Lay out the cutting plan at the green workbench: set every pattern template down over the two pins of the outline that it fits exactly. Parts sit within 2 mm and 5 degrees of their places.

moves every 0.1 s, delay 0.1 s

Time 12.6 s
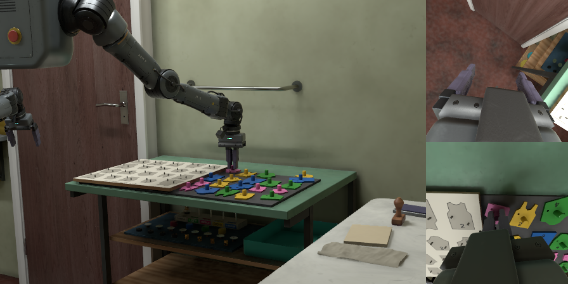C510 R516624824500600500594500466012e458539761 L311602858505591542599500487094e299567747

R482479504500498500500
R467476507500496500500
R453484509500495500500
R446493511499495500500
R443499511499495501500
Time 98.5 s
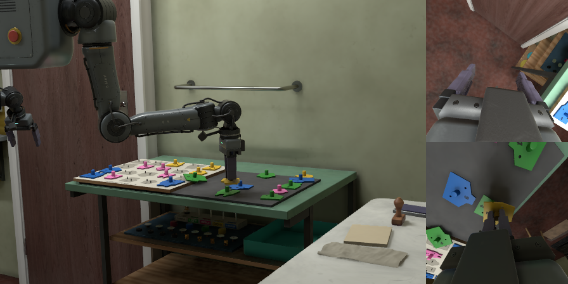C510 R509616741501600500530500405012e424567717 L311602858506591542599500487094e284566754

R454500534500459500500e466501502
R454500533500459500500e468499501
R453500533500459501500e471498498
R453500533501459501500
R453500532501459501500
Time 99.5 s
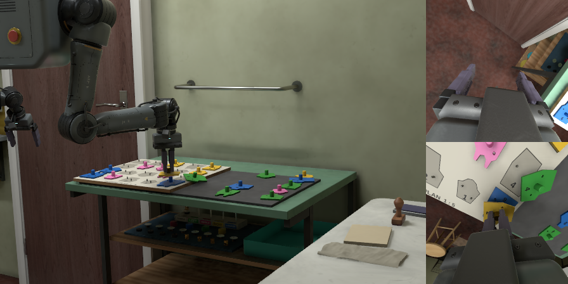C510 R456616775500600499595500531012e397566710 L311602858505591542599500487094e284566754

R451500529501460501500
R451501528500460500500
R452502528500460500500
R459506524500465501500
R467509519500472501500
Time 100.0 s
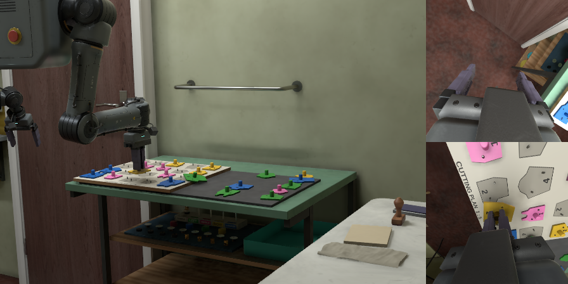C510 R429616790500600500547500588012e398566710 L311602858506591542599500487094e284566754

R480511512500482500500
R491511505500492500500
R498507501
hold
hold
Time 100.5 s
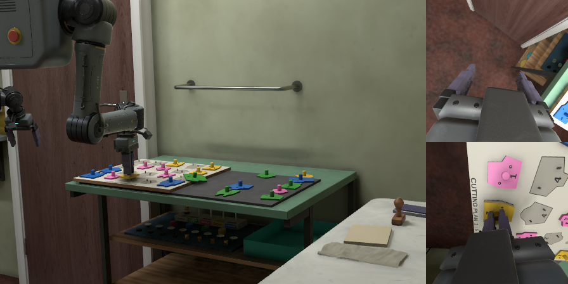C510 R422621794500600500526500597012e403567711 L311602858506591542599500487094e284566754

R501502500500500500500
R501503499
R501504499
R500505500
R500506500
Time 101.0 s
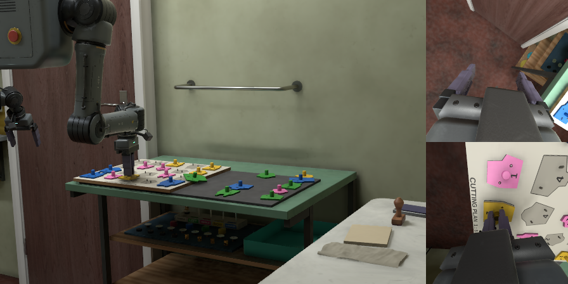C510 R422622794500600500526500597012e404567711 L311602858506591542599500487094e284566754

R500505500
R500503500
hold
hold
R500501500500500500518
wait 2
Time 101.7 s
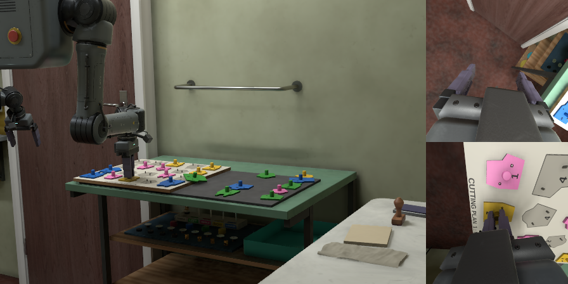C510 R422624794500600500526500597012e406567710 L311602858506591542599500487094e284566754

hold
hold
hold
R502496499
R505489498500501500500
R516485491500505500500
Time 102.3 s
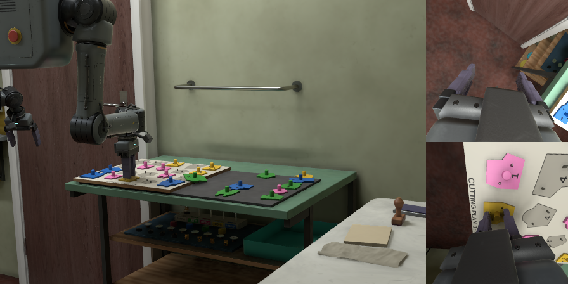C510 R422623794500600500526500597030e406567710 L311602858506591542599500487094e284566754

R533486480500511500500
R547491471500515500500
R554496467500517500500
R556499467500517500500e496499498
R556500467500518499500e504501497
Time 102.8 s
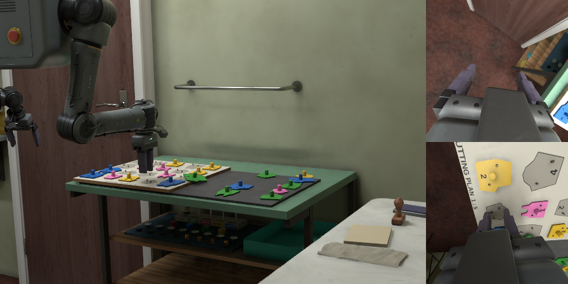C510 R441618783499600500546500589030e396565711 L311602858506591542599500487094e284566754

R557500466500518499500e508502502
R557499467500518499500
R557499468500518499500
R557500468499518499500
R558500467499518499500
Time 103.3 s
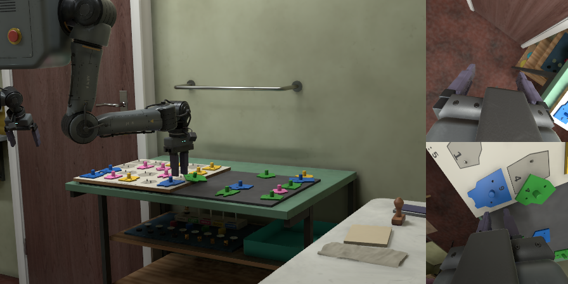C510 R472618765499600501573500569030e399566715 L311602858506591542599500487094e284566754

R558499466500518499500
R558499467500518500500
R558500467500518500500
R558499467499518499500
R557499467499518499500
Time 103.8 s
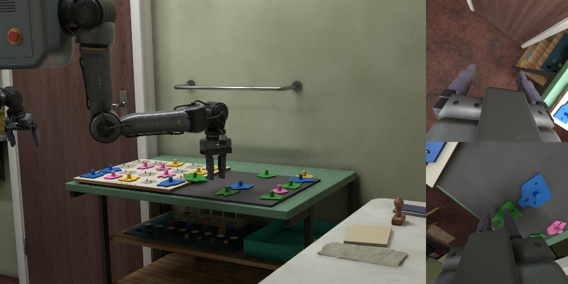C510 R503618747499600501591501540030e418567722 L311602858506591542599500487094e284566754

R557499467500518499500
R557500467500518499500
R552501469500517499500
R545504474500514499500
R532508482499510500500
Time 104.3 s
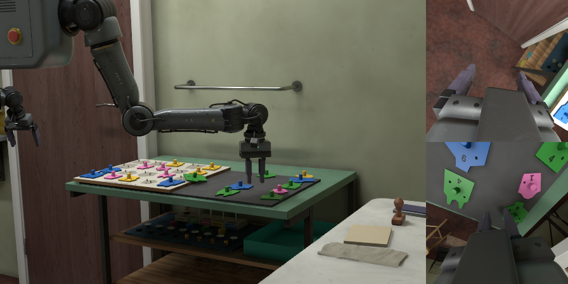C510 R534618730500600501600500508030e445562719 L311602858506591542599500487094e284566754

R518510490499506500500
R507508496
R501505499500501499500
hold
R500500500
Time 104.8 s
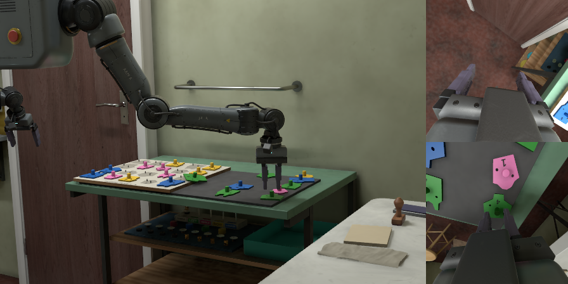C510 R543622725500600500600500497030e454557716 L311602858506591542599500487094e284566754

hold
hold
R500508500
R500515500500500500470
R500513500
R501507501
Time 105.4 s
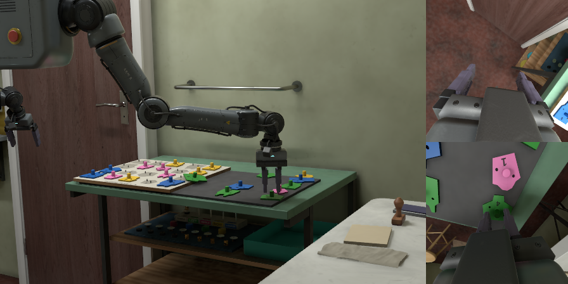C510 R543625724500600500600500497030e455557716 L311602858506591542599500487094e284566754

hold
R500500500
hold
hold
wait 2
R499492501
